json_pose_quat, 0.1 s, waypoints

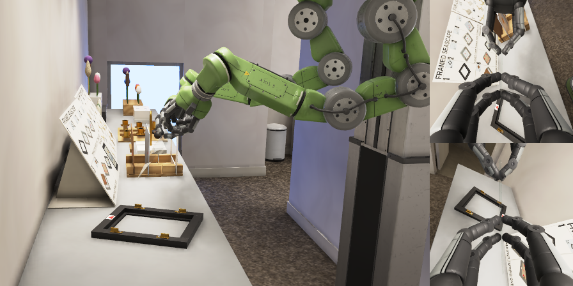R 512 -211 221, 48 73 -49, 83 -17 54, 0, tips 18 -8 146, 18 8 147, -18 8 147, -18 -8 147. L 508 -101 259, 32 -65 -69, -84 15 -53, 0, tips 18 6 146, 18 -7 146, -18 -6 146, -18 6 146. Base. Camera 748 1174 510, -26 -94 -23, -96 26 4
{"right": {"position": [0.512, -0.211, 0.221], "rotation": [0.082, -0.583, -0.637, -0.497], "gripper": 0.000, "thumb": [0.018, -0.008, 0.146], "index": [0.018, 0.008, 0.147], "middle": [-0.018, 0.008, 0.147], "ring": [-0.018, -0.008, 0.147]}, "left": {"position": [0.508, -0.101, 0.259], "rotation": [0.061, 0.524, -0.755, 0.390], "gripper": 0.000, "thumb": [0.018, 0.006, 0.146], "index": [0.018, -0.007, 0.146], "middle": [-0.018, -0.006, 0.146], "ring": [-0.018, 0.006, 0.146]}, "base": [0.000, 0.000, 0.000]}

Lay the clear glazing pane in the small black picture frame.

{"right": {"position": [0.513, -0.211, 0.221], "rotation": [0.083, -0.586, -0.638, -0.492], "index": [0.018, 0.009, 0.147], "middle": [-0.018, 0.009, 0.147]}, "left": {"position": [0.508, -0.100, 0.259], "thumb": [0.018, -0.016, 0.132], "index": [0.018, 0.026, 0.124], "middle": [-0.018, 0.026, 0.123], "ring": [-0.018, -0.026, 0.124]}}
